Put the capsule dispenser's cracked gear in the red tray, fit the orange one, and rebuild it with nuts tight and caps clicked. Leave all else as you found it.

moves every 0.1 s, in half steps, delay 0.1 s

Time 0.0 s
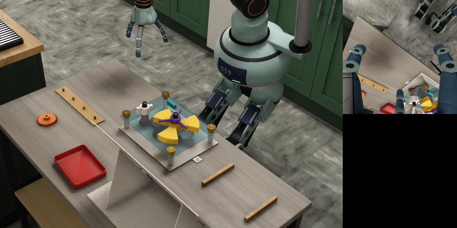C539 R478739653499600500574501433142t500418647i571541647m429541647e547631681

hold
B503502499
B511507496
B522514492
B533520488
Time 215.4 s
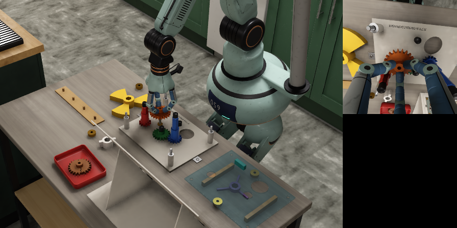C539 R494761583500600500525500403016t500482645i513508645m487508645e537631618

R500518500
R500518500
R500510500
hold
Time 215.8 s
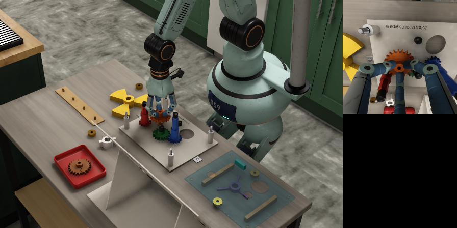C539 R494764583500600500521500402016t500482645i513508645m487508645e535632616

R500500500
hold
R500502500
R500508500
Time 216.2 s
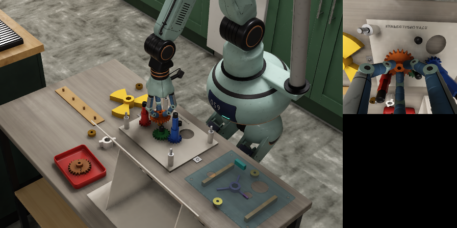C539 R494764583500600500521500402016t500482645i513508645m487508645e534632616

R500516500
R500520500
R500520500i494494496m506495497
R500520500
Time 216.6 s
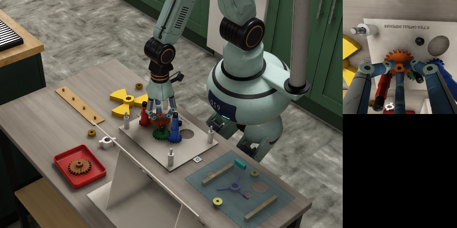C539 R494768583500600500521500402016t500482645i513508645m487508645e532634614

R500518500
R500512500
hold
hold
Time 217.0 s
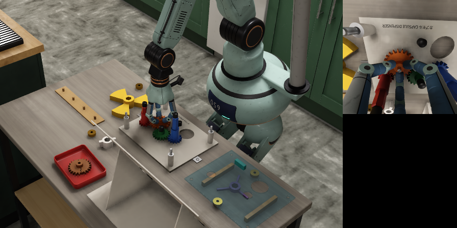C539 R494771583500600500521500402016t500482645i513507645m487507645e530635612

Rt500505498i496496498m504497498
Rt500502499i499499499m502499499
Rt500499500i501501500m499501500
Rt500497500i503501500m497501500
Rt500496500i503501500m497501500
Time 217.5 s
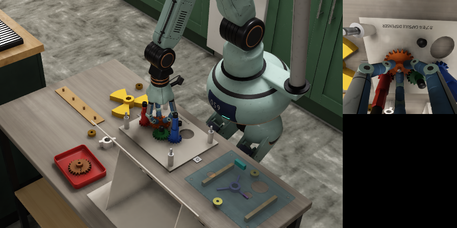C539 R494771583500600500521500402020t500481645i515509645m485509645e530635612

hold
Ri503502500m497502500
Rt500499501i503502501m497502501
Rt500498501i503502501m497502501
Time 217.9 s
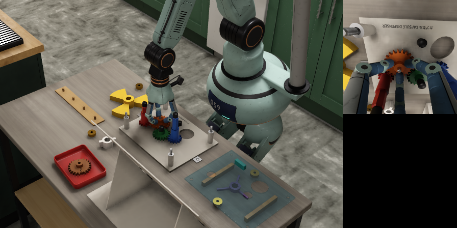C539 R494771583500600500521500402026t500478645i518510645m482510645e530635612

Rm497502501
Ri502501501
hold
Rt500499501
R500498500t500498501
R500486500
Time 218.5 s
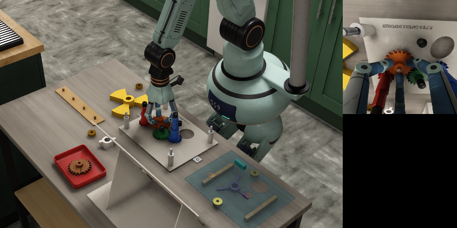C539 R494771583500600500521500402031t500476646i521511646m479512646e530635612

R500472500t500501500i499500500
R502464500500498500500t500506498i494497498m505497498
R508464501500492500500t500502499i499500500m500501500
R526478500500486500500m500500501
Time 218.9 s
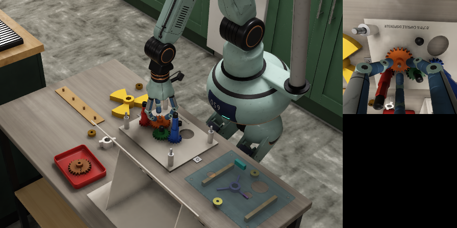C539 R494765583500600500523500403027t500478646i518510646m481511645e535632616

R546496499500482500500t500498501
R562506501500478500500
R566508501500478500500
R548512499500484500500
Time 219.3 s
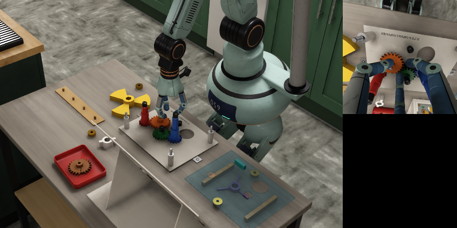C539 R503764583500600500535500406030t500477647i519511646m480512647e539630618

R524516500500490498500
R510512501
hold
R500500500500500500500
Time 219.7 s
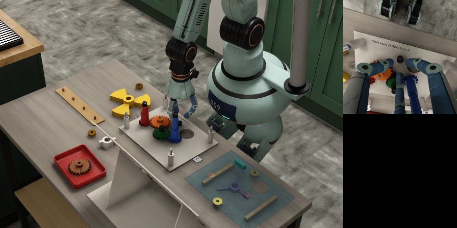C539 R510766583500600500543500410030t500477647i519511646m480512647e540630618

hold
hold
R500510500
R500522500
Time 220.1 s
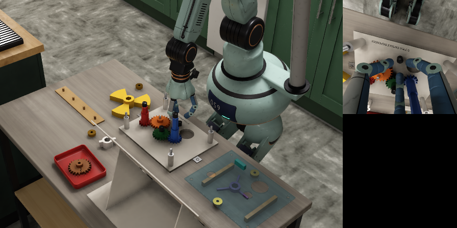C539 R510767583500600500543500410030t500477647i519511646m480512647e540630618

R500526500
R500526500
R500524500
R500520498
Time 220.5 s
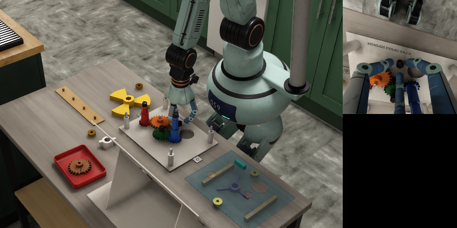C539 R510772583500600500543500410030t500477647i519511646m480512647e536632614

R500512500
hold
R500500500
Rt500506500i495497500m505497500
Rt500502499i498499499m502499499
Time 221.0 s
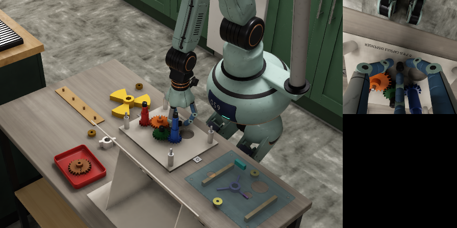C539 R510774582500600500543500410030t500477647i519511646m480511647e535634612

Rt500505498i494496497m507496497
Rt500508496i490494495m511494495
Rt500509497i490494496
Rt500498502i503502503m497502503
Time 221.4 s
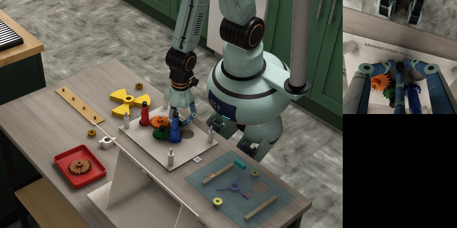C539 R510774582500600500543500410016t500483645i513508644m487508644e535634612

Rt500498501i502501501m498501501
Rt500502499i497498498m503498498
Rt500508497i491495496m510494495
Rm509495496
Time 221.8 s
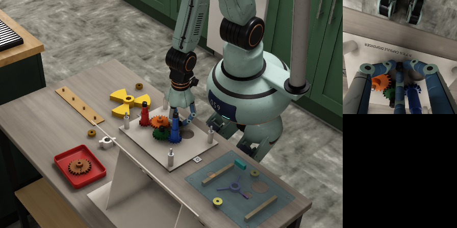C539 R510774582500600500543500410016t500483645i513508645m487508645e535634612

hold
hold
hold
R496486500500502500500
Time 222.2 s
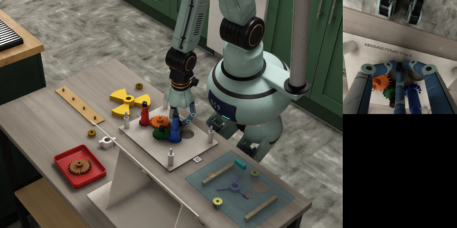C539 R510774582500600500543500410012t500485645i512507645m488507645e535634612

R486472501500504500500
R464462501500506500500
R444458500500508500500
R438460499500508500500
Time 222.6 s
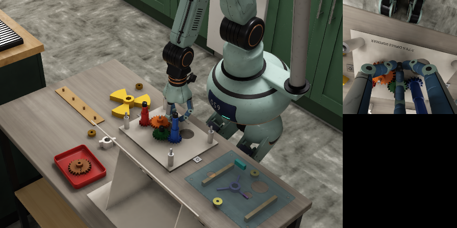C539 R507769583500600500540500408012t500485645i512507645m488507645e537632615

R444466502502508500500
R460482501
R478500500
R492506499500502502500
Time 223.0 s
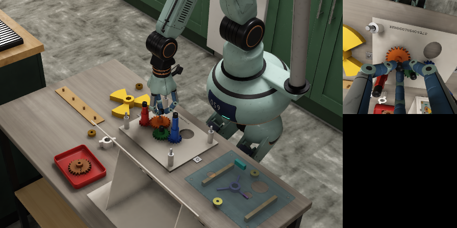C539 R494762583500600500535500406012t500485645i512507645m488507645e535632617

hold
hold
R502502500
R502508498
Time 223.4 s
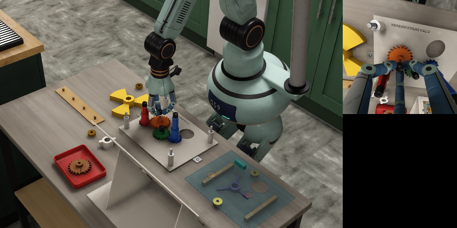C539 R494763583500600500534500406012t500485645i512507645m488507645e535632617

R502514498
R500516500
R500516500
R500516500
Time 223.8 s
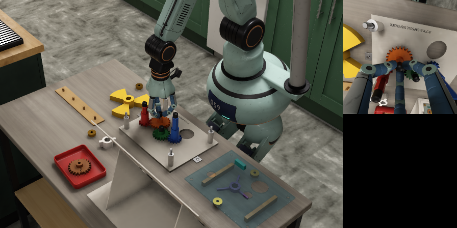C539 R494765583499600500534500406012t500485645i512507645m488507645e534633615

R500510500i493495496m507496497
hold
hold
Rt500503499i497498498m504498498
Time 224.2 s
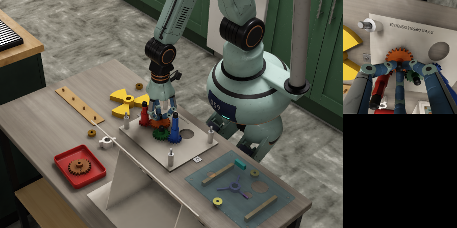C539 R494767583499600500534500406012t500485645i512507645m488507645e532633614

Rt500501500i500501500m500500499
Rt500498500i502501500m498501500
Rt500496500i503502500m497502500
hold
Rt500498500i502501500m498501500
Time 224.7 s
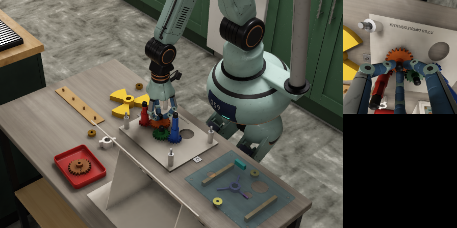C539 R494767583499600500534500406018t500482646i514508645m486508645e532634614

Rt500498500i503501501m497501501
Ri503502501m497502501
Rt500498500i503502501
Rt500499501i502501501m498501501
Rt500499501
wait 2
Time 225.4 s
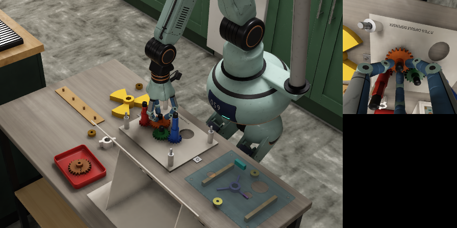C539 R494768583499600500534500406027t500478647i518511646m482511646e532634614

R500492500i501500500
R500484500
R500480500
R498482500
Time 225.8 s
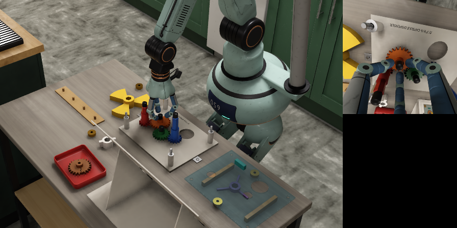C539 R494765583499600500534500406027t500478647i519511646m481511647e534633615

R498490500
hold
hold
Rt500512500i490495500m510494500
hold
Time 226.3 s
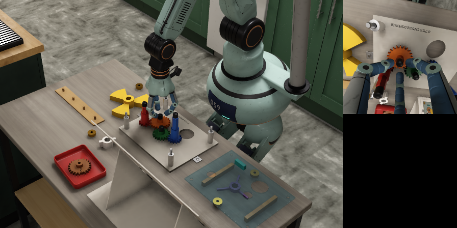C539 R494763583499600500534500406028t500478647i519511646m481511647e535632616

Rt500506500i495497500m505497500
Rt500506497i492495496m509495496
Rt500501500i497498500m502499500
Rt500508496i491495495m510494494
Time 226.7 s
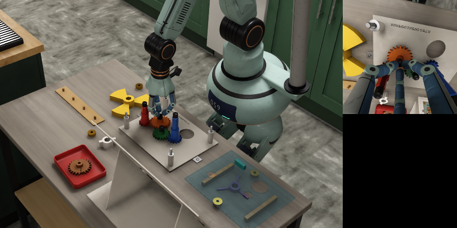C539 R494763583499600500534500406008t500489646i511506646m490506646e535632616

Rt500514493i484491490m516491489
Rt500499501i502501501m499501501
R500504500t500499500i499500500m501500500
R500510500m501499500
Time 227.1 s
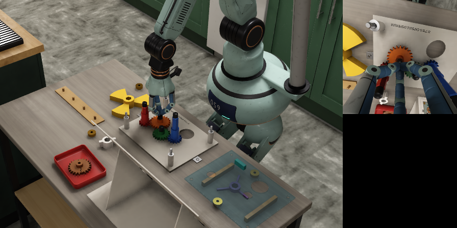C539 R494763583499600500534500406000t500492646i507504645m493504645e535632616

R500514500t500499501i501501501m498501501
R500518500i501501502
R500524502
R500528502t500504498i495498498m506497497
